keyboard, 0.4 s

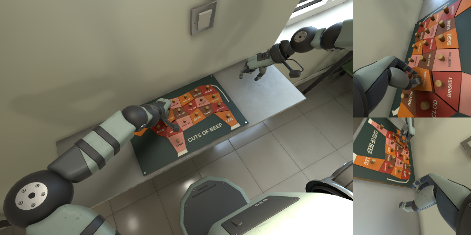R 256 531 411, -1 100 0, -98 -1 21, 29, tips 12 10 105, 13 68 106, 6 37 62, -9 34 55. L -76 598 290, 0 100 -1, -25 -1 -97, 3, tips 13 -27 105, 13 -50 105, 6 -37 60, -8 -34 53. Base. Camera 649, -6 91 42, 100 6 0

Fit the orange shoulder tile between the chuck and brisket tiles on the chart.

R> d69 w23 L> x3
